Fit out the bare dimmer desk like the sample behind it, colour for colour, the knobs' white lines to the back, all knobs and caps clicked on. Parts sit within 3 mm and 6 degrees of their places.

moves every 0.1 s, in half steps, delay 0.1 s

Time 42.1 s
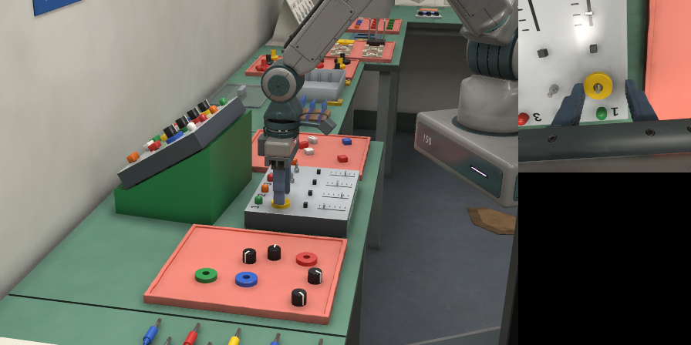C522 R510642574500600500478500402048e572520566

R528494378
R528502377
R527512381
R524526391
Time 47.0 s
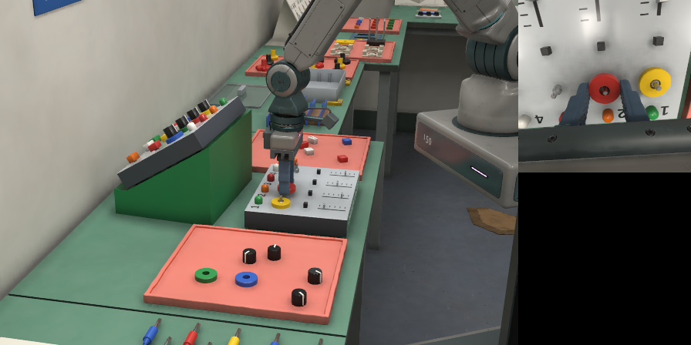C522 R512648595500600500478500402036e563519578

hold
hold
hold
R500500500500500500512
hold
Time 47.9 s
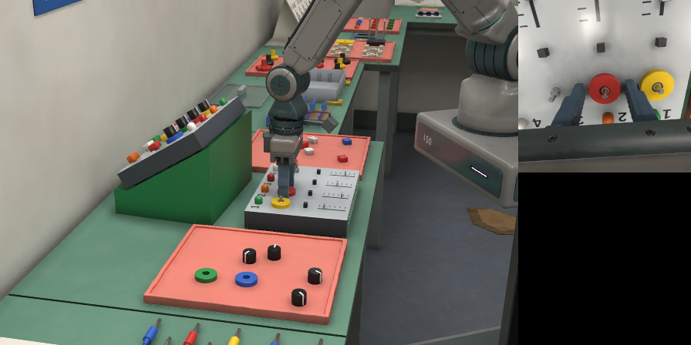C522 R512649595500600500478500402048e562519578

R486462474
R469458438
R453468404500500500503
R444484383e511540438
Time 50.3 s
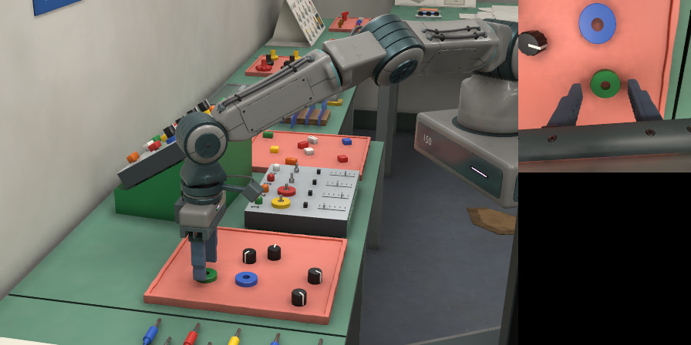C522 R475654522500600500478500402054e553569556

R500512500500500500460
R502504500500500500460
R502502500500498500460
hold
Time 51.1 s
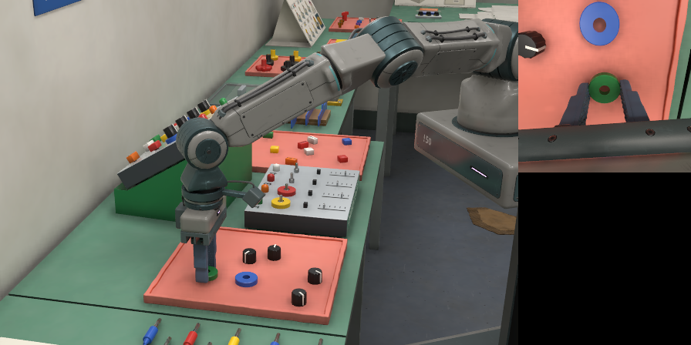C522 R476654524500600500478500402036e554565555

R540458589e538392496
R552462616e541386506
R557470623
R557474627
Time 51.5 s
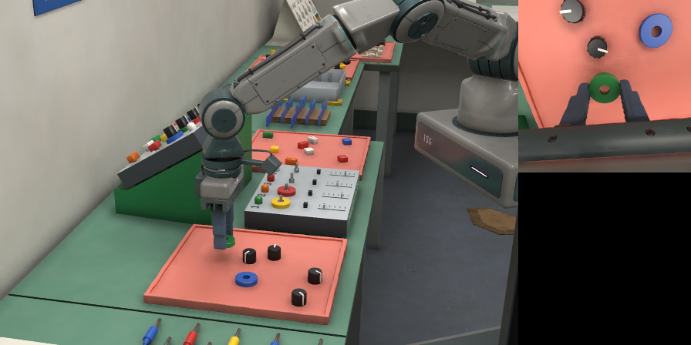C522 R486647544499600499479499402036e561544556

R557474627
R558474629
R555476627
R555474627e515436548
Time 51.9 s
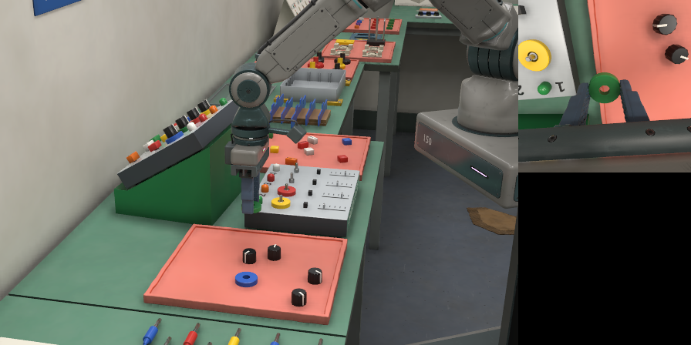C522 R497642569499600499479499402036e565526566

R555474627e514440551
R557476627e511444557
R555480623e507448564
R552490618e503460562
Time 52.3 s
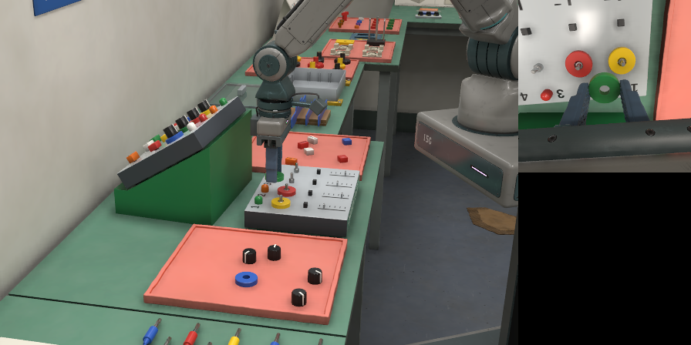C522 R509637594500600499479499402036e568515578

R548504604e494474555
R533520572e483494537
R515528536e481506519
R505522509e484510504
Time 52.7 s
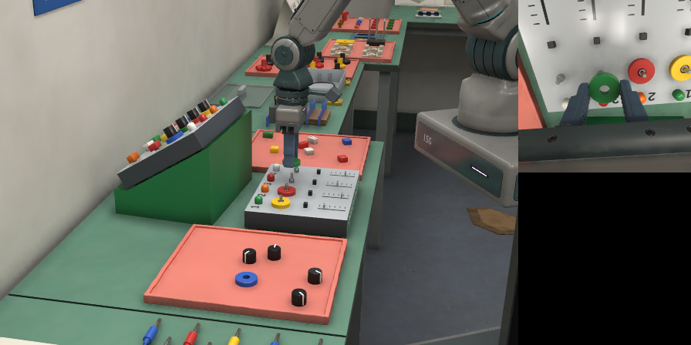C522 R515639609500600499479499402036e566511585

R502510502502500500500e494506501
R500500500
hold
hold
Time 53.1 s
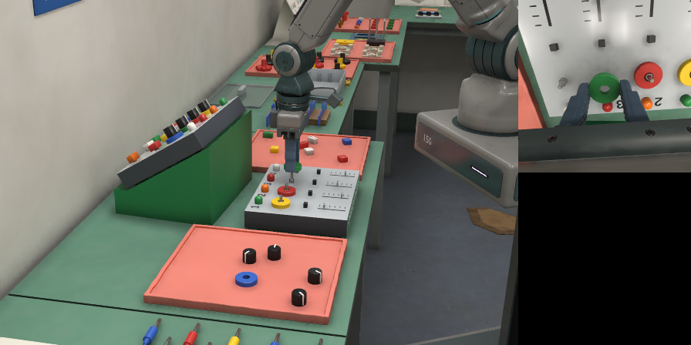C522 R516641610500600500479500402036e565513586

hold
R498508500
R498516500
R498524500
R500526502
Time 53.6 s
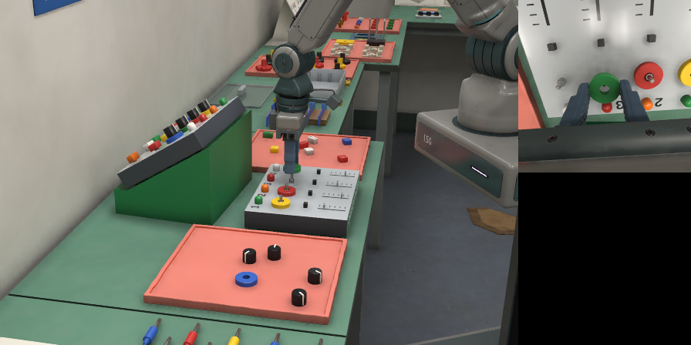C522 R515643610500600500479500402036e563514586

R500524502
R500520500
R500516500
R500514500
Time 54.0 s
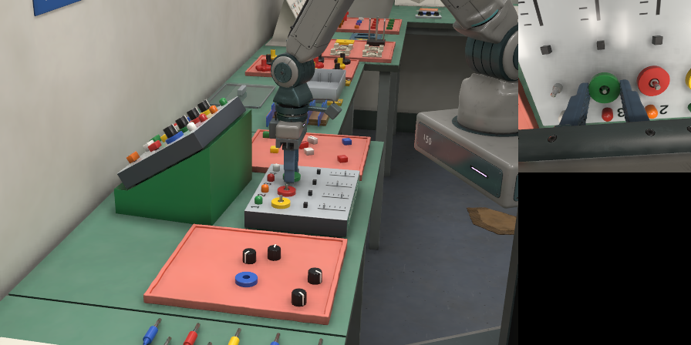C522 R515648610500600500479500402036e560517587

hold
hold
hold
R500502500500500500512
hold
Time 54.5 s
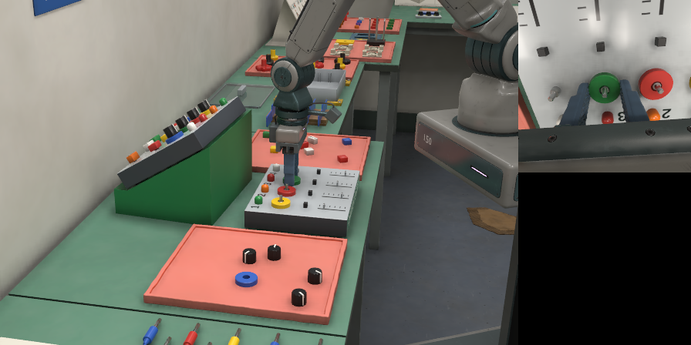C522 R515649610500600500479500402036e559517587

hold
hold
R500490498
R497474494
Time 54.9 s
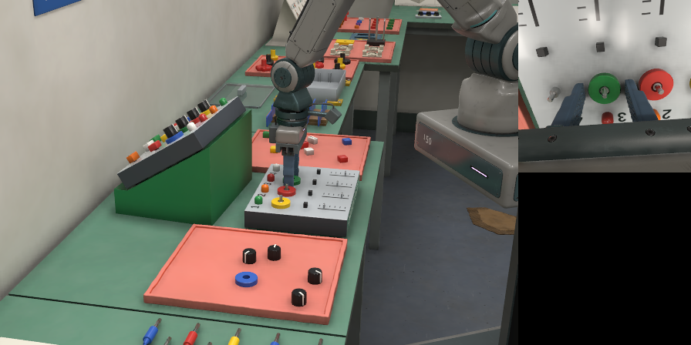C522 R515649610500600500479500402048e559517587

R492462473
R484460436
R477468398500500500503
R472482377
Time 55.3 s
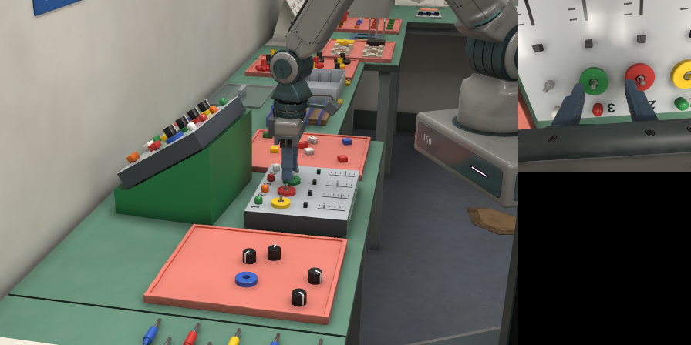C522 R513642601500600500479500402049e566515580

R468494369e525530425
R466500368e519540426
R466500366500500500503
R466502368
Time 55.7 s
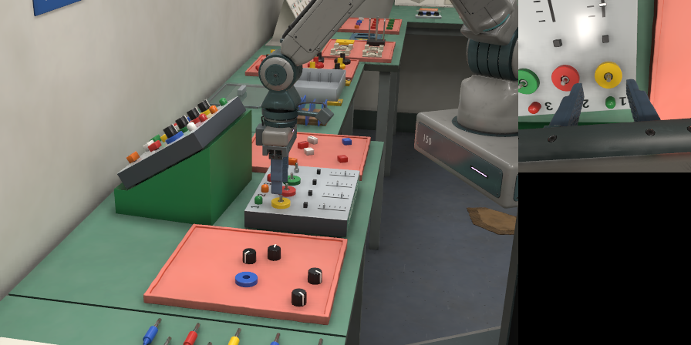C522 R507640575500600500479500402054e570522566

R466502368
R466502368
R468502365
R468502367e497566454
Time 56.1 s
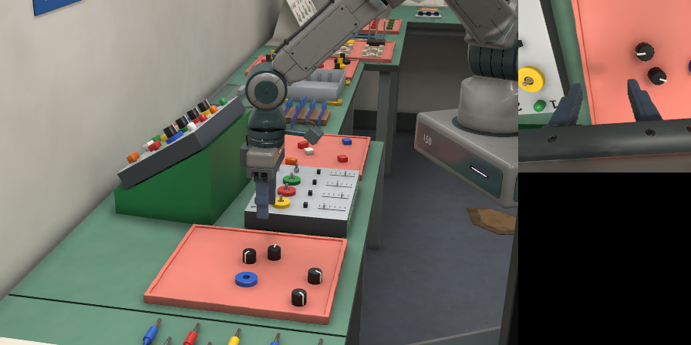C522 R500641548500600501479501402054e571532555

R469510371498500500500e492574457
R470522379
R476532407
R486538445
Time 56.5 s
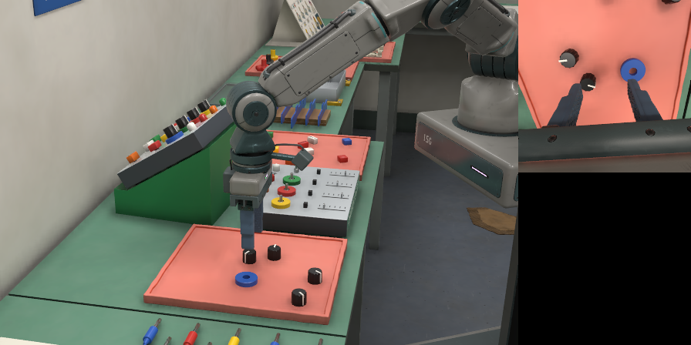C522 R494644523500600501479501402054e568548548

R493530479
hold
hold
hold
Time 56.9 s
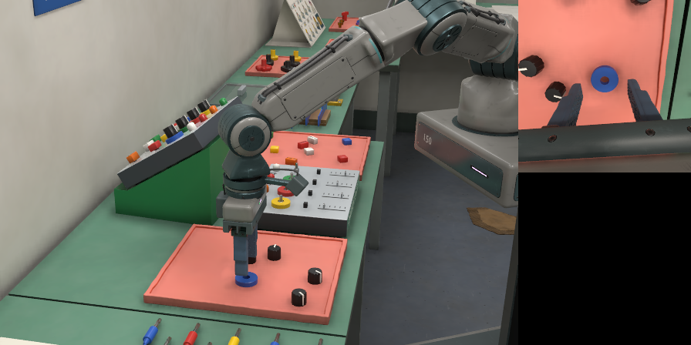C522 R493649518500600500478500402054e567552547

hold
R500514502
R500526500
R500534500
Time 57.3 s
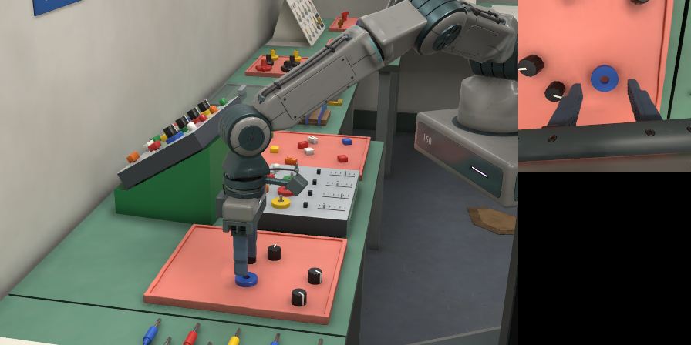C522 R493650519500600500478500402054e567553547

R498530500
R500522502
R500512502500500500460
R500504500500500500460
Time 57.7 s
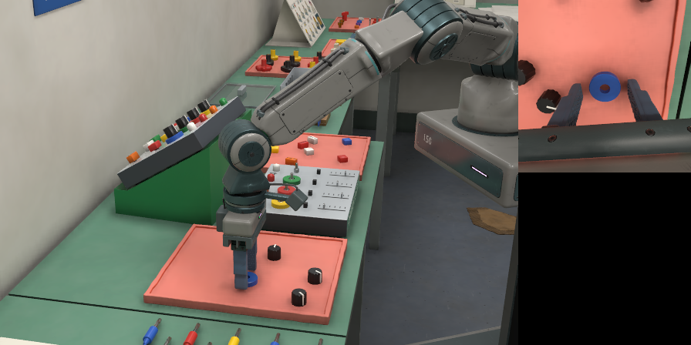C522 R493655519500600500478500402054e566556547

R500502500500500500460
R500502498500500500490
R500498502500500500490
R501484504500500500490
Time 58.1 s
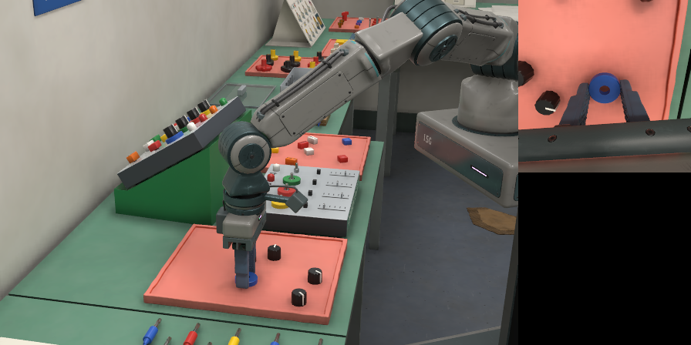C522 R493656518500600500478500402036e566556547

R504468514
R511452547
R521448586e523418519
R528456617e523410529
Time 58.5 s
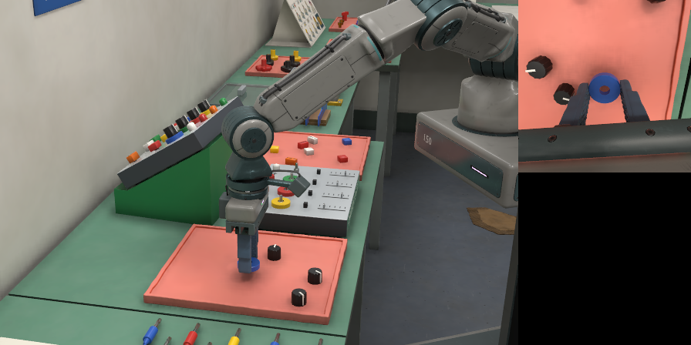C522 R495648527500600500479500402036e568545549

R531470629e518416538
R534480634e509424545
R532482635e503432550
R534482636e500436555
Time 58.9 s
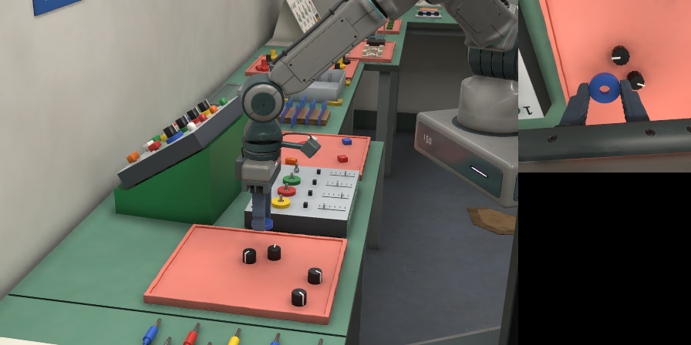C522 R500643550500600500479500402036e571533555

R532482635e496442557
R532482635e495446559
R532482635e493452564
R534484634e494456566
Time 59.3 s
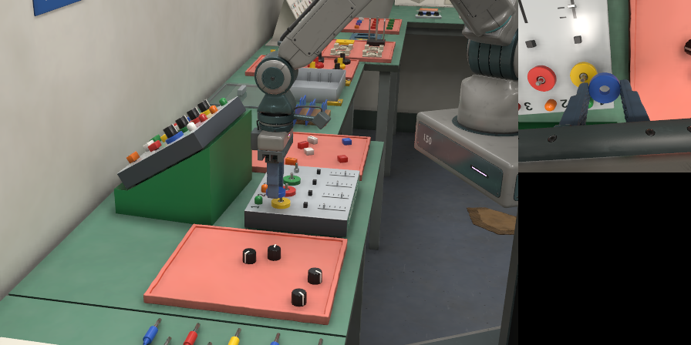C522 R508639580500600500479500402036e570518570

R534482634
R532484633
R532486633
R531498627
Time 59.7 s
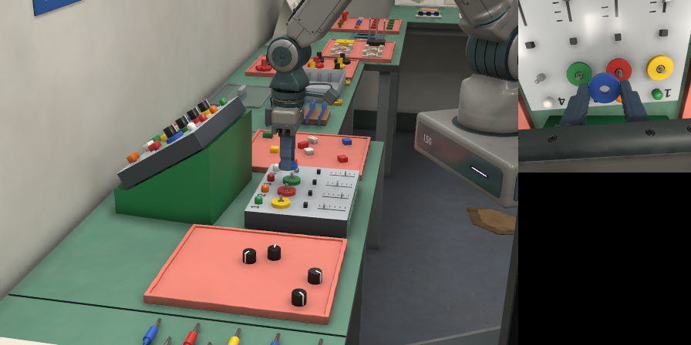C522 R515636607500600500479500402036e568510585

R529510613
R519524576
R510530539
R501524510
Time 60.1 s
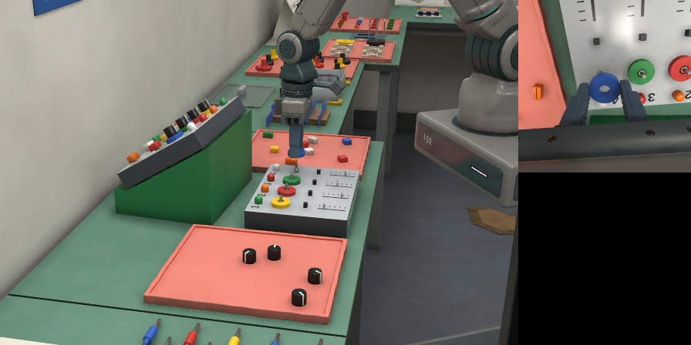C522 R519640624500600500478500402036e563510596

hold
hold
R500498500
hold
R500502502
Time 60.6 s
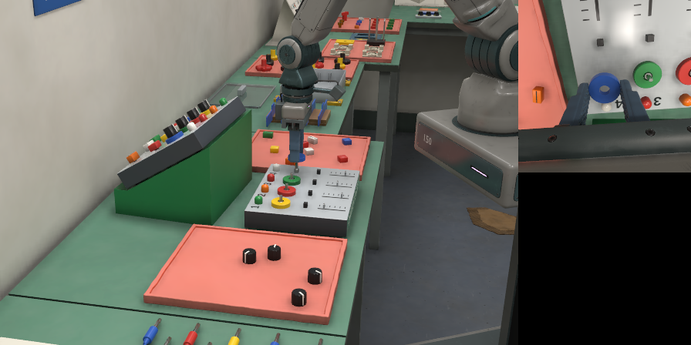C522 R519641624500600500479500402036e562511596

R500510502
R500518502
R500524500e483516496
R500524500
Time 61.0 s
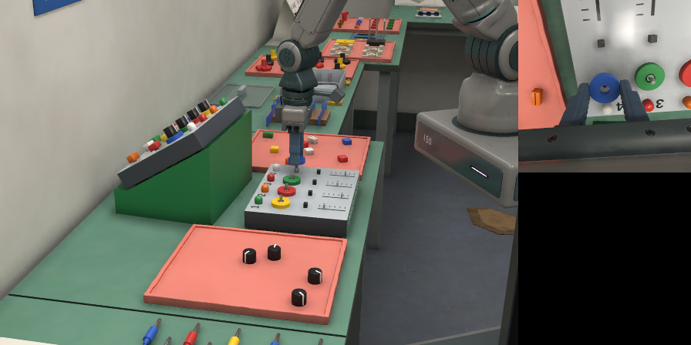C522 R519644625500600500479500402036e560513596

R500522500
R500518502
R500516500
R500512500
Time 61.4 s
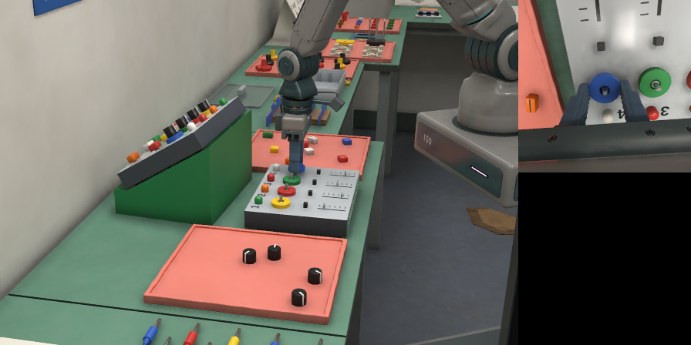C522 R519648624500600500478500402036e557515596

hold
hold
R500500500500500500512
hold
hold
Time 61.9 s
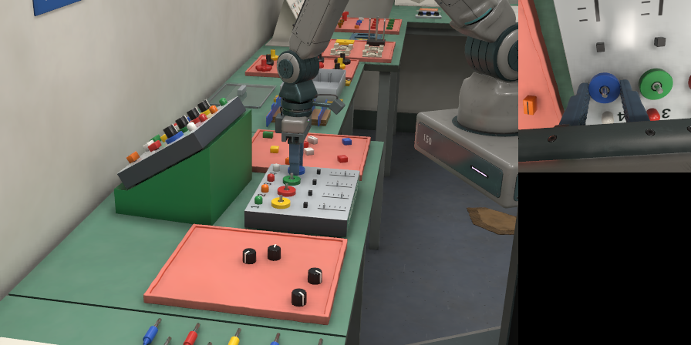C522 R519649624500600500478500402048e557516596

hold
R500498500
R500486498
R499472490
R494460460
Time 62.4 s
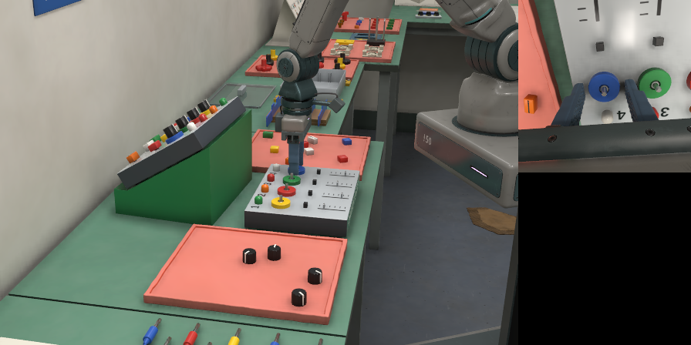C522 R519646624500600500478500402048e558514596

R489460425500502500497
R482472395500506500500
R480486380500510500496
R479496374500514500500
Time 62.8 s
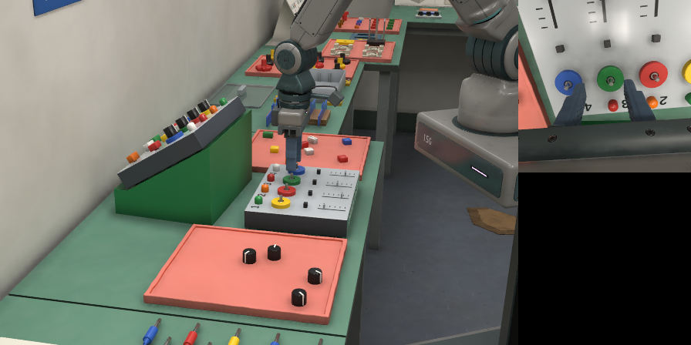C522 R516640605500600500475500403041e566513584

R479500372500514500500e530526419
R479500374500514500500e529532421
R479500374500514500500
R479500374500514500500
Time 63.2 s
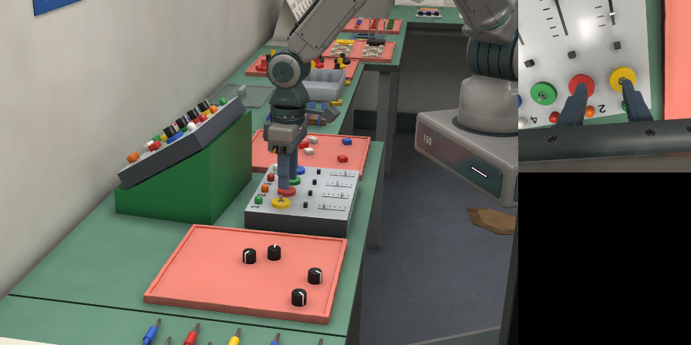C522 R511640580500600501465501406041e572518568

R479502374498514500500
R479502374498514500500
R479506376498514500500
R481516384500510500500e512554446
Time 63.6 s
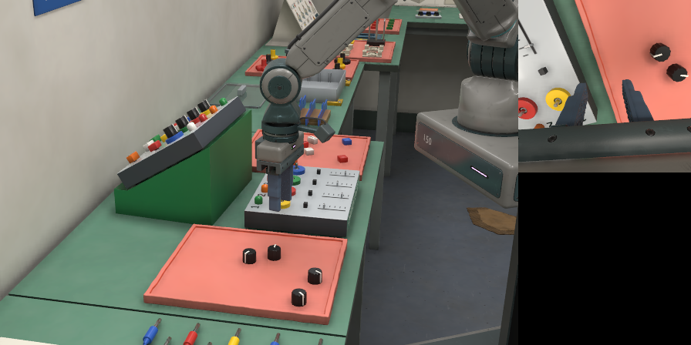C522 R507641554500600500456500410041e576526556

R483528399e505558453
R488534433500502502500
R493534469
R499520492
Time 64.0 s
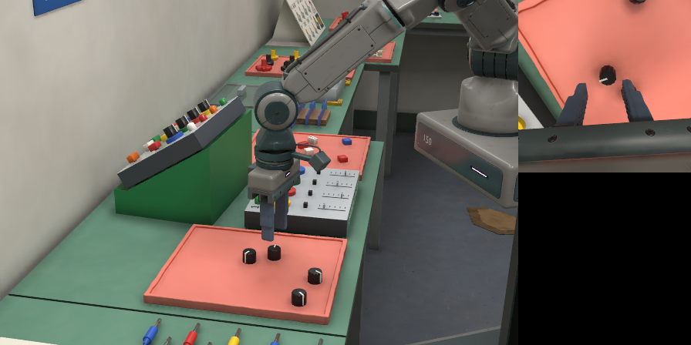C522 R505647539500600501454501411041e576536549

R500508500498500500500
hold
hold
hold
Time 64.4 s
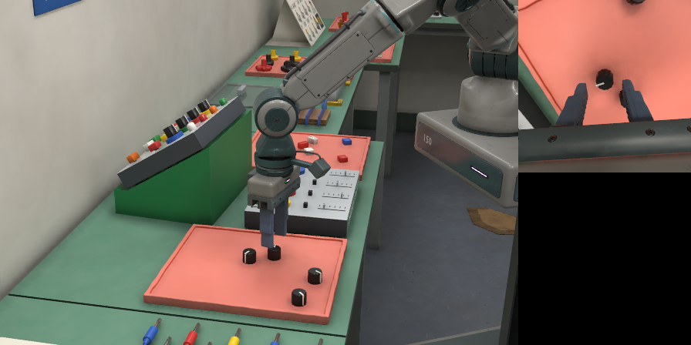C522 R505648539500600500454500411041e575537549

R500514500
R500526500500498500500
R500536502
R500532502
R500522502
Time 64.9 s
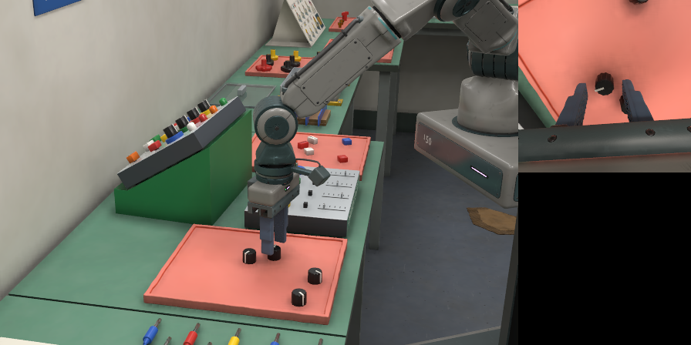C522 R505653539500600500455500411041e573540548

R500512500500500500460
R500504498
hold
hold
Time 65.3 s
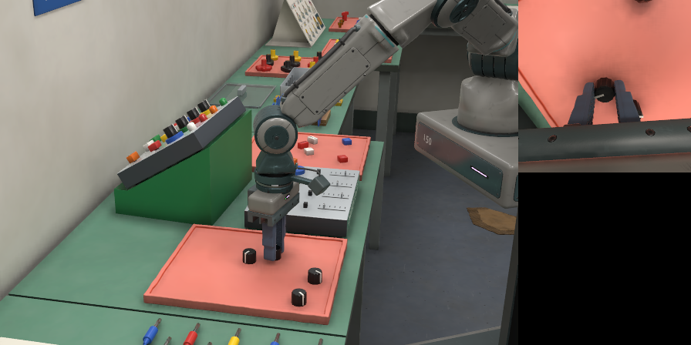C522 R505655539500600500455500411022e573541548

R500498502
R501488508
R502474516500496500500
R503464536500482500500
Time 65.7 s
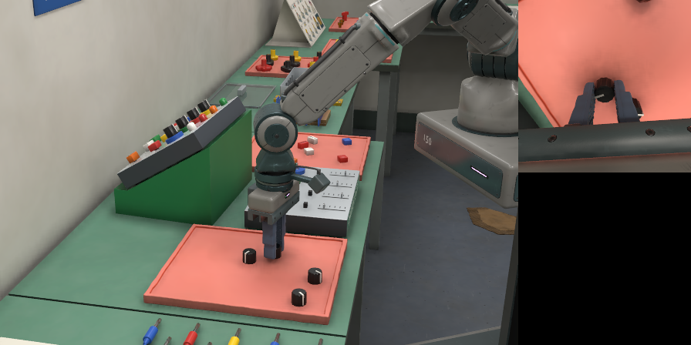C522 R505653540500600500455500410022e573539549

R506462556500462500500
R507470560500446498500
R506476554500438498500e489460538
R505482548500436500500
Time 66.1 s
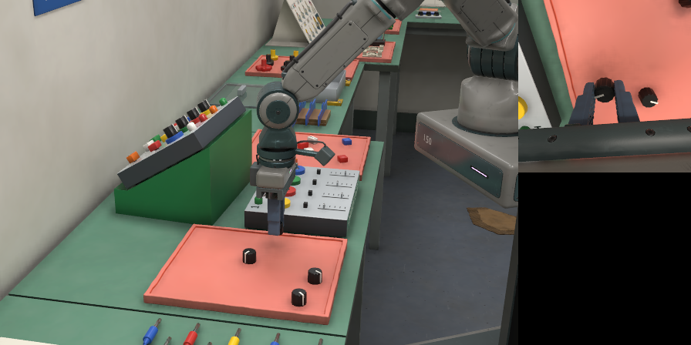C522 R506647551500600500487500401022e572530557

R505484548500434500500
R505484548500434500500
R505484548502434500500
R505486546502434500500
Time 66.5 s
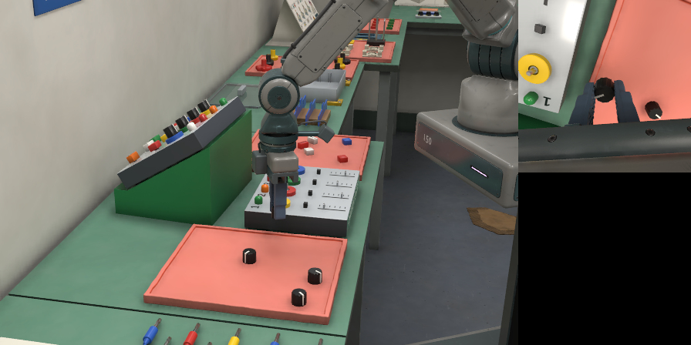C522 R507643561500600500532500405022e569522566

R507486545500434500500
R505486548500434498500
R505486550500434498500
R506488552500436500500e493476548
